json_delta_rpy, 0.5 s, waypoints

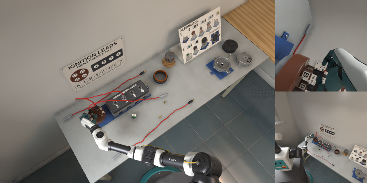R 687 -376 144, 22 -91 -36, 97 23 0, 18, tips 17 24 106, 17 70 108, 6 44 74, -10 41 66, -21 39 59. Base. Camera 272 -46 1374, 11 -41 -90, -97 -25 -1

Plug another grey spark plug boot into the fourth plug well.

{"arm": {"position": {"x": -37.4, "y": 1.8, "z": 94.3}, "rotation": {"roll": 1.0, "pitch": -2.1, "yaw": -6.7}, "thumb": {"thumb_x": -0.2, "thumb_y": -0.7, "thumb_z": 0.1}, "index": {"index_x": 0.1, "index_y": 0.1, "index_z": -0.3}, "middle": {"middle_x": -0.3, "middle_y": 0.1, "middle_z": -0.7}, "ring": {"ring_x": 0.0, "ring_y": -0.1, "ring_z": -0.8}, "little": {"little_x": 0.2, "little_y": 0.0, "little_z": 0.1}}}
